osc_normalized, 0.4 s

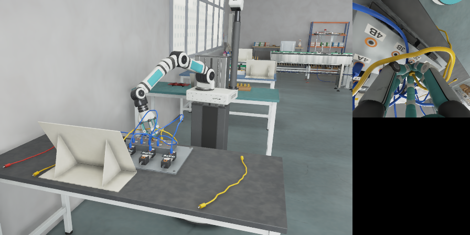R 740 -67 902, 1 36 -93, 9 93 36, 9, tips 0 -10 145, 11 -4 147, 9 10 146, -10 11 146, -12 -3 147. Base. Camera 2151 761 1499, -86 -41 -29, -43 90 1

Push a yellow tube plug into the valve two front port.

[0.146, -0.155, 0.003, 0.000, 0.000, 0.000, 0.75, 0.000, 0.000, 0.000, 0.000, 0.000, 0.000, 0.000, 0.000, 0.000, 0.000, 0.000, 0.000, 0.000, 0.000, 0.000, 0.000, 0.000, 0.000]
